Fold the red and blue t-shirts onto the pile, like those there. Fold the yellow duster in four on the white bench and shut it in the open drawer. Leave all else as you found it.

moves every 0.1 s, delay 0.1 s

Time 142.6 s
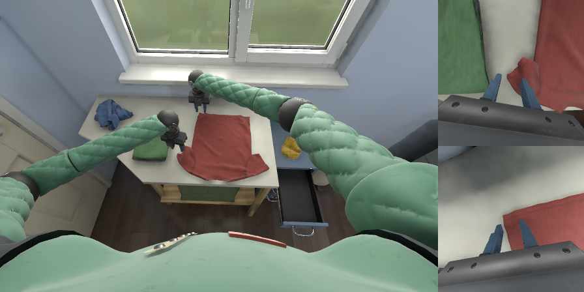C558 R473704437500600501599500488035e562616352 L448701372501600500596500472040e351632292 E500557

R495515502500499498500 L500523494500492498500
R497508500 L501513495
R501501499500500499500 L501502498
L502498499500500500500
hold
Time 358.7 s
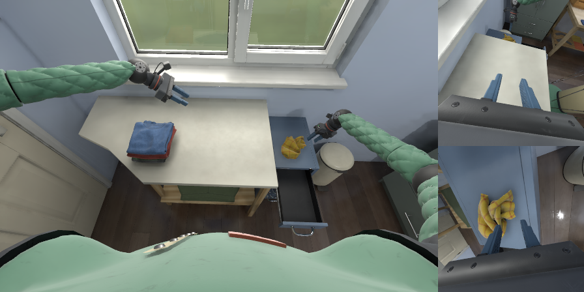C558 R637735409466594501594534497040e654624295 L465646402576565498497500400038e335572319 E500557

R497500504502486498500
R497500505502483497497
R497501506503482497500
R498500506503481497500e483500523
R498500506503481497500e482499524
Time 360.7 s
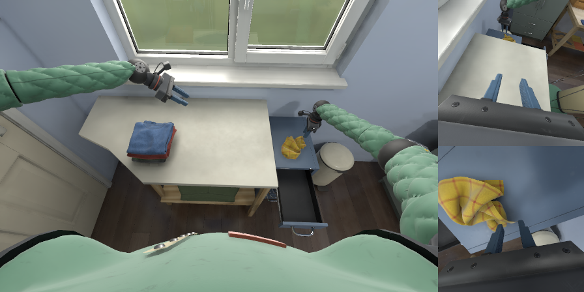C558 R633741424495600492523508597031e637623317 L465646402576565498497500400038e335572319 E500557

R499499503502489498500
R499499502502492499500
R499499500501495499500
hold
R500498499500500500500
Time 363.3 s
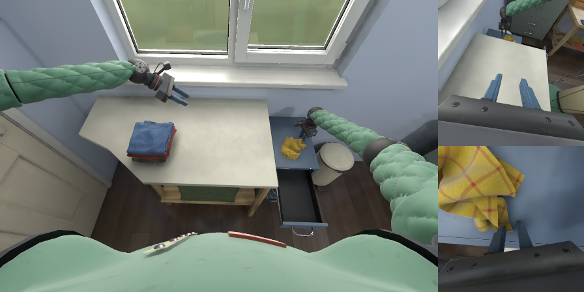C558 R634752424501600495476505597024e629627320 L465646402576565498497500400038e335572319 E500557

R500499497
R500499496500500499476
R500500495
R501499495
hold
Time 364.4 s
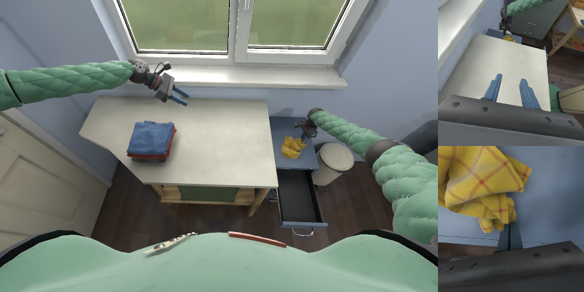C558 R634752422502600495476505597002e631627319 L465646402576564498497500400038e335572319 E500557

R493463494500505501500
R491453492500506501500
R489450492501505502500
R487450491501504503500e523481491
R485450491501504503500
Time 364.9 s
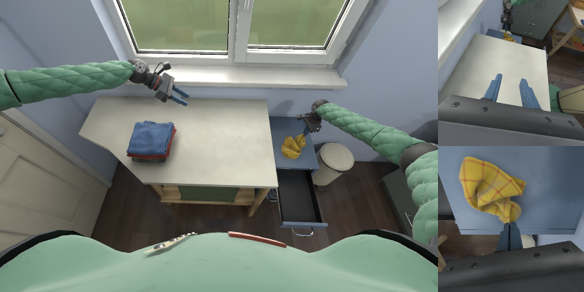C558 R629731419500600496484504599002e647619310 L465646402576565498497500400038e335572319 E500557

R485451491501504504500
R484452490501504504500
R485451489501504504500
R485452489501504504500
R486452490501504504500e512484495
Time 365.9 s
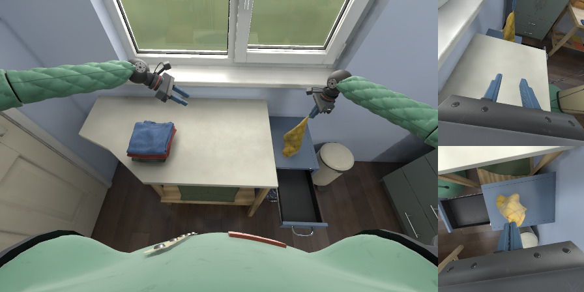C558 R615678409489599501497499600002e670597295 L465646402576565498497500400038e335572319 E500557

R490449491500502503500
R491450491500502502500e505485502
R491452490499502502500e504485503
R492453492499502503500
R493460493499502502500
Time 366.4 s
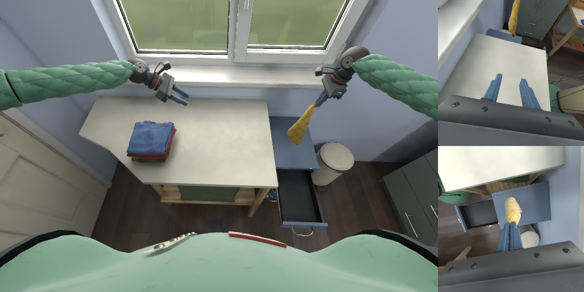C558 R610652404485599501501499600002e676587291 L465646402576565498497500400038e335572319 E500557

R495466494500502502500
R496475495
R498486497
R499495498
hold
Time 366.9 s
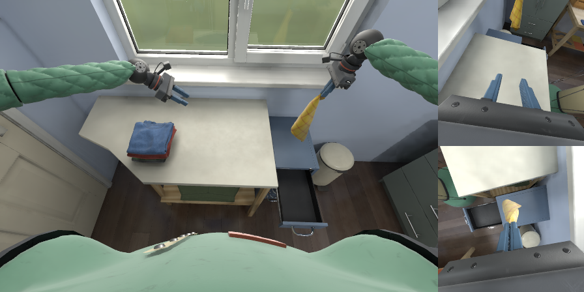C558 R608639402482598501503500600002e678582290 L465646402576565498497500400038e335572320 E500557

R499498499
hold
hold
hold
hold
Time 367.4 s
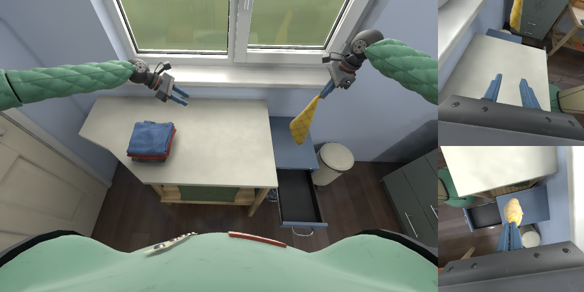C558 R608639402482598501503500600002e678582289 L465646402576565498497500400038e335572319 E500557

hold
hold
hold
hold
hold
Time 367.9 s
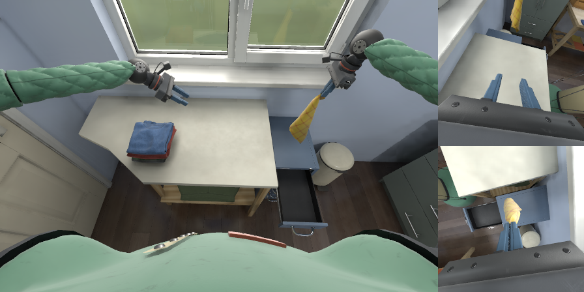C558 R608639402482598501503500600002e678582289 L465646402576565498497500400038e335572319 E500557

hold
hold
hold
hold
hold
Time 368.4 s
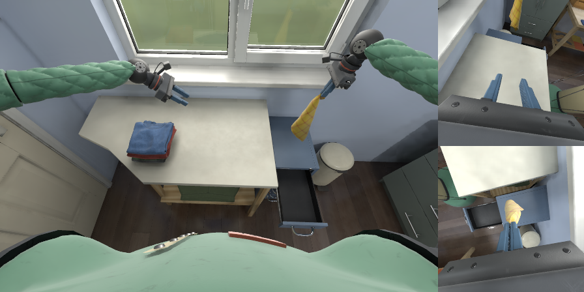C558 R608639402482598501503500600002e678582289 L465646402576565498497500400038e335572319 E500557

hold
hold
hold
hold
hold
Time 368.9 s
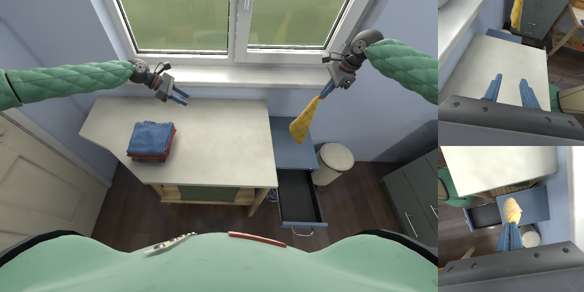C558 R608639402482598501503500600002e678582289 L465646402576565498497500400038e335572319 E500557

hold
hold
hold
hold
hold
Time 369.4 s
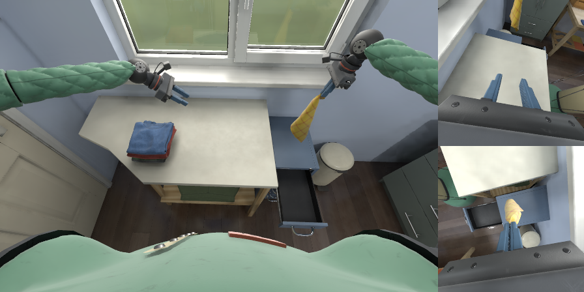C558 R608639402482598501503500600002e678582289 L465646402576565498497500400038e335572319 E500557

hold
hold
hold
hold
hold
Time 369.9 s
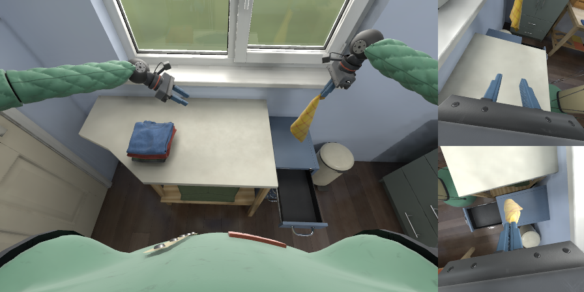C558 R608639402482598501503500600002e678582289 L465646402576565498497500400038e335572319 E500557

hold
hold
hold
hold
hold
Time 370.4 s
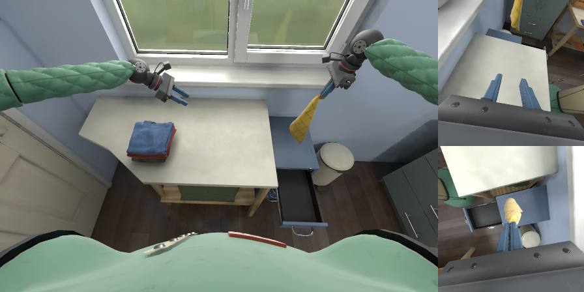C558 R608639402482598501503500600002e678582289 L465646402576565498497500400038e335572319 E500557

hold
hold
hold
hold
hold
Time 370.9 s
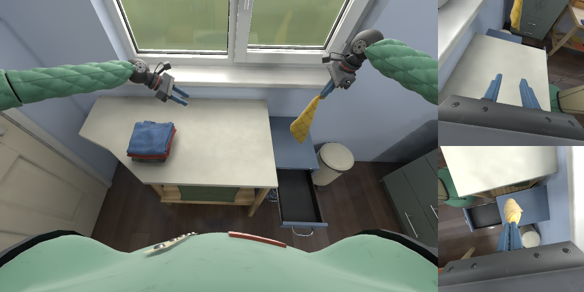C558 R608639402482598501503500600002e678582289 L465646402576565498497500400038e335572319 E500557

hold
hold
hold
hold
hold
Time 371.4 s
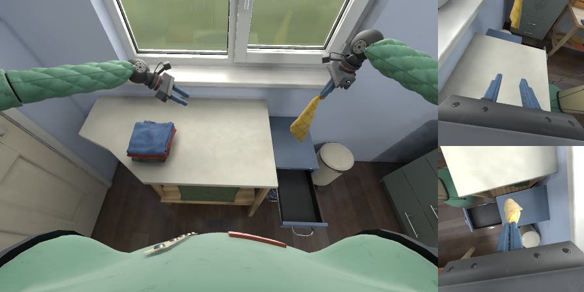C558 R608639402482598501503500600002e678582289 L465646402576565498497500400038e335572319 E500557

hold
hold
hold
R495486497500498500500 L499500499500500499500
R489473496501494500500 L499502498500500497500
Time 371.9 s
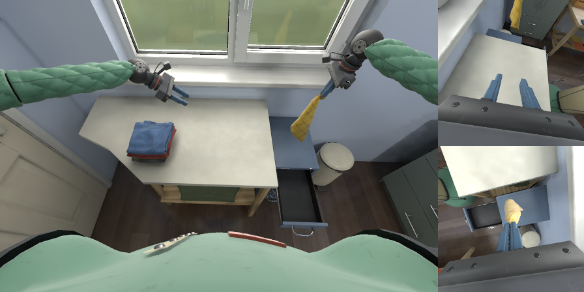C558 R608639402482598501503500600002e678582289 L465646402576564498497500400038e335572319 E500557

R483461495501490500500 L498503497500500496500
R479454494501489500500 L498504497500500495500
R476454494501488500500 L499504498500500495500
R475458494501487499500e490493523 L499505497500500495500
R472463495502487500500 L500505497500500495500
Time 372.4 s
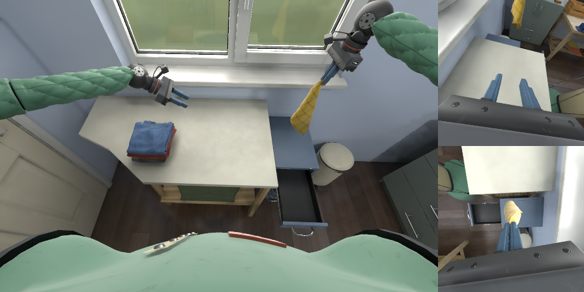C558 R598617400482598499483497598002e678578294 L465649402581558497497500400038e334578317 E500557

R471469495502487500500 L500504498500500495500
R469477495501487500500 L500505497500500495500
R467483495501486500500 L499504498500500495500
R464485496502486501500 L500505498500500495500
R463487496502486501500 L502504497500500496500
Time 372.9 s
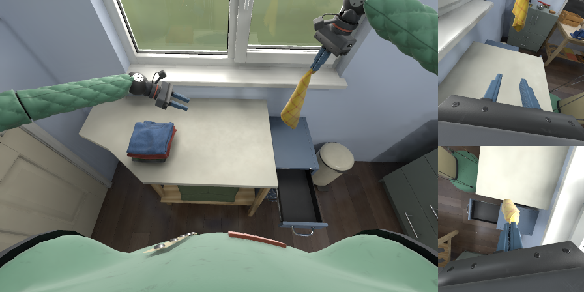C558 R581604398483599498458494591002e672577304 L465652401586550497497500400038e334585314 E500557

R459488496501485500500 L502505497500500496500
R457489496501486500500 L502504498500500495500
R456490496502486501500 L503504498500500495500
R454491496502486501500e472504533 L504504497500500495500e508513503
R452492497501486500500e468503535 L505504497500500496500
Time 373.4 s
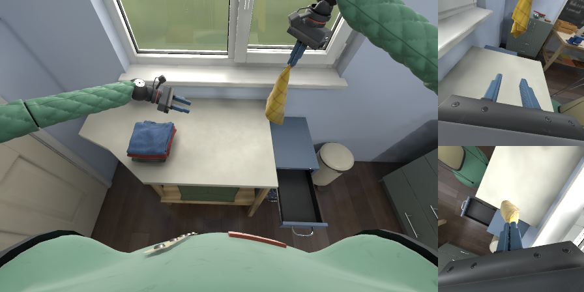C558 R558599396483598496435491576002e662579318 L467655400590543497497500400038e336591312 E500557

R451493497501486500500e465505535 L505504498500500496500
R452495497502487501500e464506533 L505504498500500496500
R456496498502488501500e466505529 L505504498500500496500
R465497498501491501500 L505501498500500497500e509516501
R474498498501493501500 L504500498500500498500e509516501
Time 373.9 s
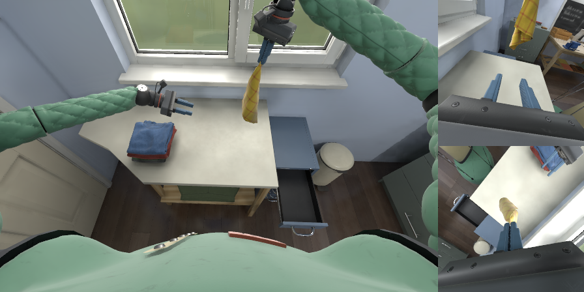C558 R533596395484598494419490557002e646581334 L470658399593535497496500400038e338597311 E500557

R486498498 L503500498
hold
R502499498500500500500
hold
hold
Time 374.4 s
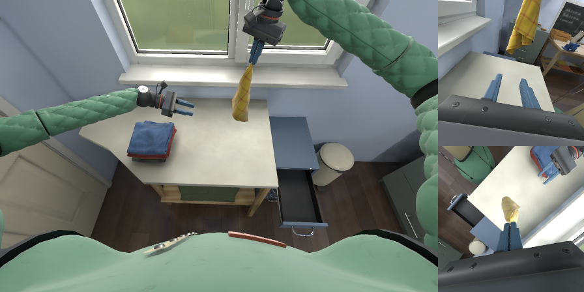C558 R527596395483598494416489554002e641581338 L470659399594534496496500400038e339600310 E500557

R501498499
R502498499 L501499499
hold
L502498499
hold
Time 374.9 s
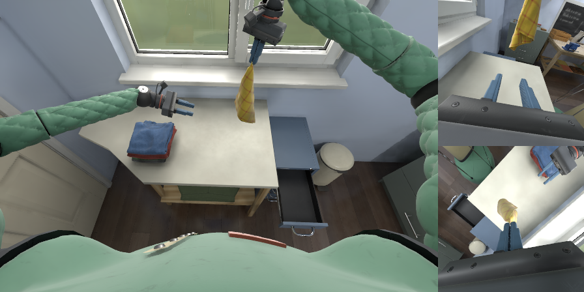C558 R528596395483598494416489554002e641581338 L470659399594534496496500400038e339600310 E500557

hold
hold
hold
hold
hold
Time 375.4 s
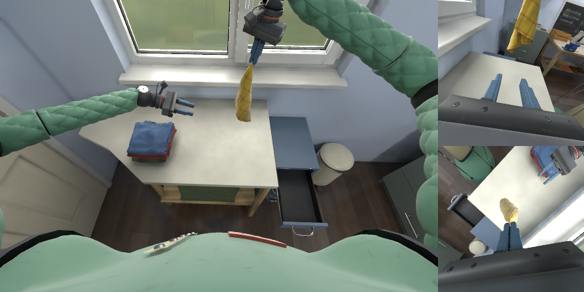C558 R528596395483598494416489554002e641581338 L470659399594534496496500400038e339600310 E500557

hold
hold
hold
hold
hold
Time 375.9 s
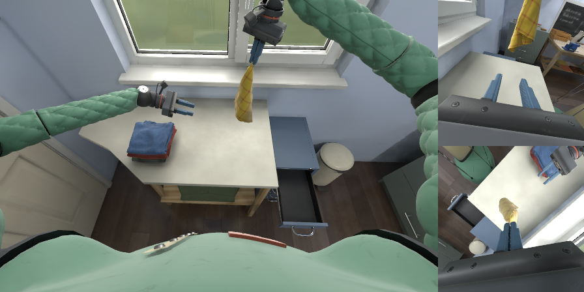C558 R528596395483598494416489554002e641581338 L470659399594534496496500400038e339600310 E500557

hold
hold
hold
hold
hold
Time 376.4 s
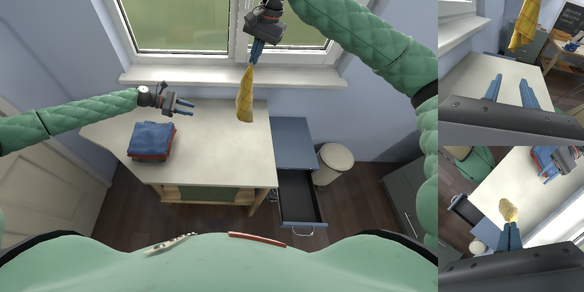C558 R528596395483598494416489554002e641581338 L470659399594534496496500400038e339600310 E500557

hold
hold
hold
hold
hold
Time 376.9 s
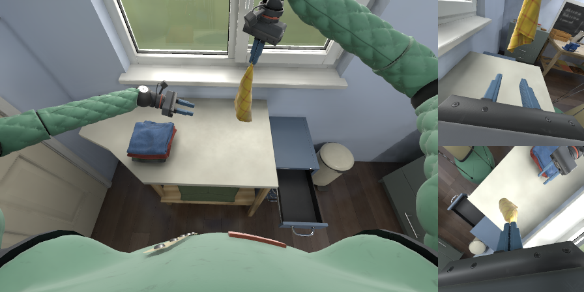C558 R528596395483598494416489554002e641581338 L470659399594534496496500400038e339600310 E500557

hold
hold
hold
hold
hold
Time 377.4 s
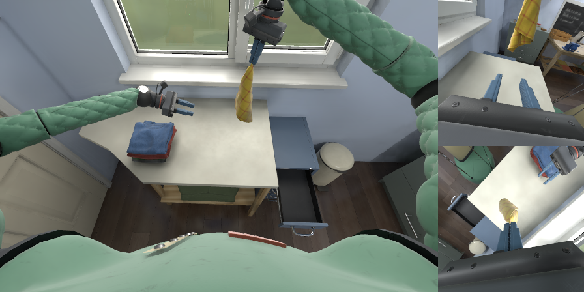C558 R528596395483598494416489554002e641581338 L470659399594534496496500400038e339600310 E500557

hold
hold
hold
hold
hold
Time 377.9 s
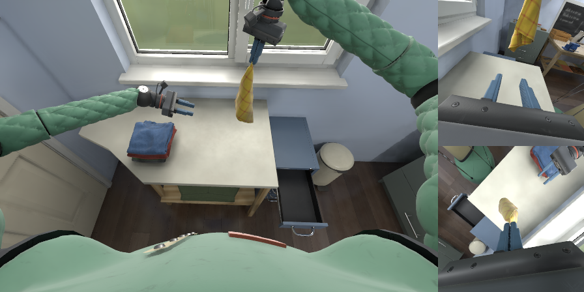C558 R528596395483598494416489554002e641581338 L470659399594534496496500400038e339600310 E500557

hold
hold
hold
hold
hold
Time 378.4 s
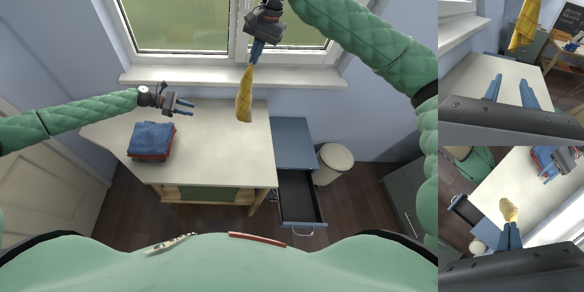C558 R528596395483598494416489554002e641581338 L470659399594534496496500400038e339600310 E500557

hold
hold
hold
hold
hold
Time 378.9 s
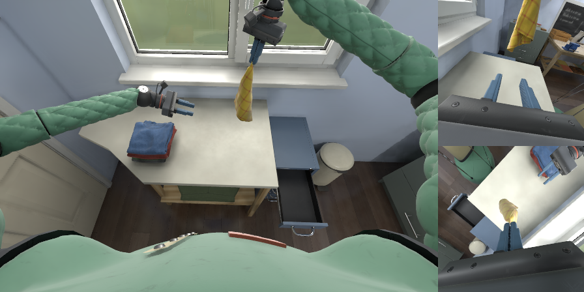C558 R528596395483598494416489554002e641581338 L470659399594534496496500400038e339600310 E500557

hold
hold
hold
hold
R502499499501495500500 L505496498500501499500
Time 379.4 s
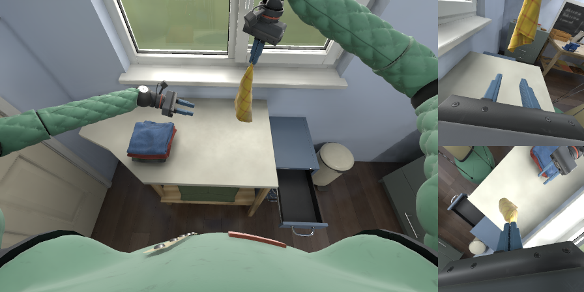C558 R528596395483598494416489554002e641581338 L470659399594534496496500400038e339600310 E500557

R502499498502491500500 L510493497500502499500
R501498498503487501500 L514490496500504499500
R501498499503483501500 L517487496500505498500
R501499499503481501500 L519486495500505498500
R501499498503481501500 L519487495500505498500e514502515
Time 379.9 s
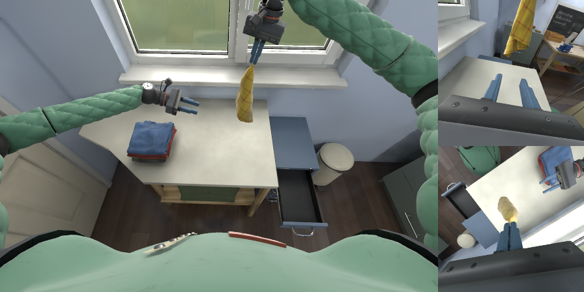C558 R528596395484599495406486532002e641581338 L477654398594532491490500400038e342601313 E500557

R501499498503482501500 L519487495500505498500
R501498499503482501500 L518486496500505498500
R501499498503482501500 L518486496500504498500
R500499498503481502500 L519486495500505498497
R500499498503481502500 L518487495499505498500
